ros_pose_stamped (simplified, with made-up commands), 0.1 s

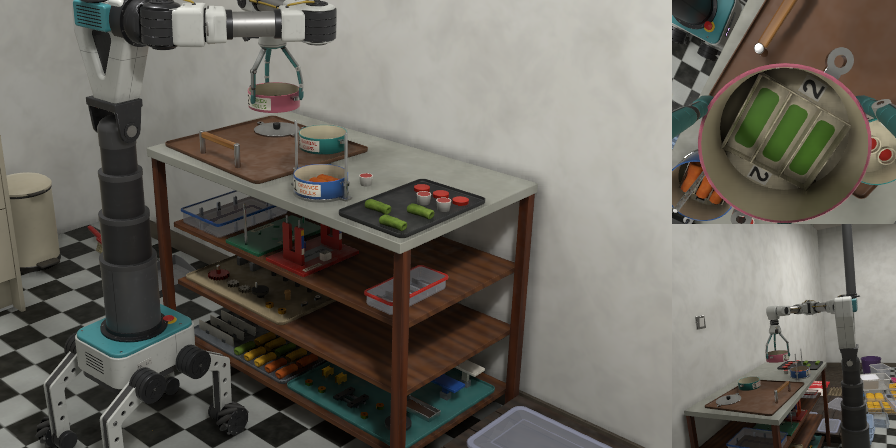R 485 -132 229, 0 1 -100, 100 -4 0, 150, tips 0 -82 201, 70 41 201, -70 41 201. Base. Camera -1514 -2126 995, 69 61 -39, 66 -75 0
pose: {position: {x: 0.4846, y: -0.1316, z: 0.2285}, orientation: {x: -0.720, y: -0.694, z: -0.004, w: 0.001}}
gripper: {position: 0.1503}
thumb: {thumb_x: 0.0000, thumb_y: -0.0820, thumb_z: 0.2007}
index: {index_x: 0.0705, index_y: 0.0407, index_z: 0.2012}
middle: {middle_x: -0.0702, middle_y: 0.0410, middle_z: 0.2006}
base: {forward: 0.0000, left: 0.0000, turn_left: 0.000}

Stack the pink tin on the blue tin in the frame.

pose: {position: {x: 0.4625, y: -0.2066, z: 0.2469}, orientation: {x: -0.713, y: -0.701, z: 0.000, w: 0.002}}
gripper: {position: 0.1357}
thumb: {thumb_x: 0.0000, thumb_y: -0.0690, thumb_z: 0.2031}
index: {index_x: 0.0528, index_y: 0.0305, index_z: 0.2038}
middle: {middle_x: -0.0514, middle_y: 0.0298, middle_z: 0.2037}
base: {forward: 0.0000, left: -0.0001, turn_left: 0.000}
